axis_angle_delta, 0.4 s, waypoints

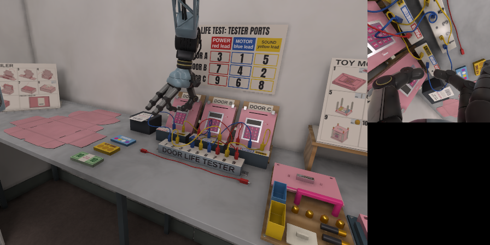R 591 617 155, -6 7 -100, -96 -29 4, 20, tips 0 -22 158, 30 125 157, 0 21 160, -30 125 157. Base. Camera 375 -188 402, 27 90 -34, 96 -27 5

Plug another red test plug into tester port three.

position: -8.7 -1.9 -2.1; rotation: -0.70 -0.22 0.67 25.3; gripper: 2.0; thumb: 0.0 -0.1 0.0; index: 0.0 0.0 0.0; middle: 0.0 0.0 0.0; ring: 0.0 0.0 0.0
base: 0.0 0.0 0.0
